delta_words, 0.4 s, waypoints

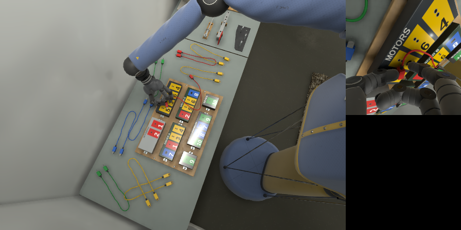R -93 1087 440, 47 80 -37, 88 -43 19, 0, tips 0 -20 164, 15 19 178, -15 -26 118. Base. Camera 2005, -5 95 32, 100 5 0

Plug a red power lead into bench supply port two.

R right 1 up 1 tipaway 0t500502502i500500500m500501500 B500500500
